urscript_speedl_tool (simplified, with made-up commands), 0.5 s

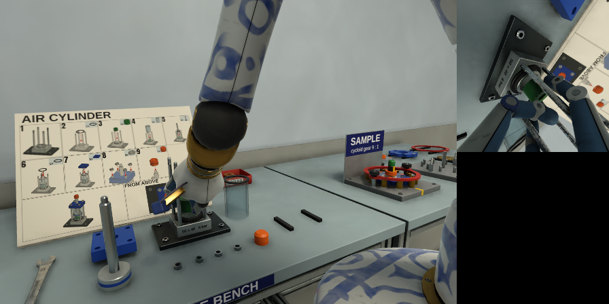R -88 209 503, -30 72 63, -30 -70 65, 38, tips 0 26 111, 24 13 152, -24 13 152. Base. Camera 1126, -1 20 98, 100 4 0

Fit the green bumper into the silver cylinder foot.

speedl(in_tool([-0.002, -0.004, 0.005, 0.00, 0.00, 0.00]), a=5)
rq_move(214)
set_thumb([0.000, 0.000, 0.000])
set_index([0.000, 0.000, 0.000])
set_middle([0.000, 0.000, 0.000])
set_base([0.000, 0.000, 0.000])
